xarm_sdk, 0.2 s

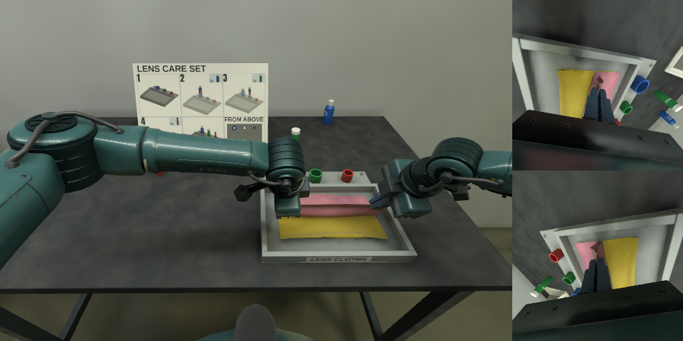R 486 -285 69, 38 14 -91, -92 -1 -39, 2. L 485 -74 70, 38 -14 -92, 93 1 38, 2. Base. Head 0 41. Camera 114 0 497, 75 0 -66, 0 -100 0
right.set_servo_cartesian([485.9, -285.0, 69.3, -157.1, 7.3, -86.3])
right.set_gripper_position(18)
left.set_servo_cartesian([484.8, -73.8, 69.8, 157.7, 7.6, 87.7])
left.set_gripper_position(18)
base.move(0.0, 0.0, 0.0)
head.move(-0.1, 41.0)

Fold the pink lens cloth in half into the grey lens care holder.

right.set_servo_cartesian([467.9, -285.1, 53.0, -150.6, 6.8, -85.5])
right.set_gripper_position(34)
left.set_servo_cartesian([467.5, -72.9, 51.9, 151.7, 7.0, 87.0])
left.set_gripper_position(29)
base.move(0.0, 0.2, 0.0)
